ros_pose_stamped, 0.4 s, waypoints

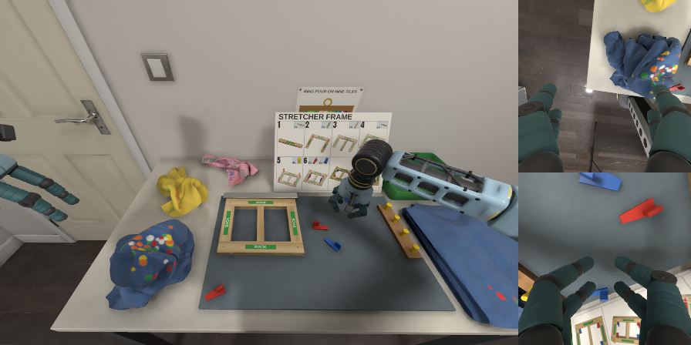R 467 -336 876, 12 -9 -99, 65 76 1, 24, tips 18 -20 131, 19 20 131, -19 20 131, -19 -20 131. L 399 372 1083, 0 0 -100, 0 -100 0, 112, tips 19 66 131, 19 -66 131, -19 -66 131, -19 66 131. Base. Camera 136 -12 1356, 74 -11 -66, -14 -99 0
right_pose: {position: {x: 0.4674, y: -0.3357, z: 0.8758}, orientation: {x: 0.343, y: 0.936, z: -0.023, w: 0.073}}
right_gripper: {position: 0.0236}
right_thumb: {thumb_x: 0.0185, thumb_y: -0.0201, thumb_z: 0.1308}
right_index: {index_x: 0.0186, index_y: 0.0197, index_z: 0.1309}
right_middle: {middle_x: -0.0186, middle_y: 0.0201, middle_z: 0.1309}
right_ring: {ring_x: -0.0186, ring_y: -0.0197, ring_z: 0.1312}
left_pose: {position: {x: 0.3991, y: 0.3718, z: 1.0825}, orientation: {x: 1.000, y: 0.000, z: -0.001, w: 0.000}}
left_gripper: {position: 0.1117}
left_thumb: {thumb_x: 0.0186, thumb_y: 0.0661, thumb_z: 0.1310}
left_index: {index_x: 0.0186, index_y: -0.0661, index_z: 0.1310}
left_middle: {middle_x: -0.0186, middle_y: -0.0661, middle_z: 0.1310}
left_ring: {ring_x: -0.0186, ring_y: 0.0661, ring_z: 0.1310}
base: {forward: 0.0000, left: 0.0000, turn_left: 0.000}

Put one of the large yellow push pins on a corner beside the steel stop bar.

right_pose: {position: {x: 0.4963, y: -0.5113, z: 0.8756}, orientation: {x: 0.078, y: 0.989, z: -0.010, w: 0.122}}
right_gripper: {position: 0.0244}
right_thumb: {thumb_x: 0.0185, thumb_y: -0.0203, thumb_z: 0.1309}
right_index: {index_x: 0.0186, index_y: 0.0204, index_z: 0.1308}
right_middle: {middle_x: -0.0186, middle_y: 0.0203, middle_z: 0.1305}
right_ring: {ring_x: -0.0186, ring_y: -0.0202, ring_z: 0.1309}
left_pose: {position: {x: 0.3992, y: 0.3712, z: 1.0826}, orientation: {x: 1.000, y: 0.000, z: -0.001, w: 0.000}}
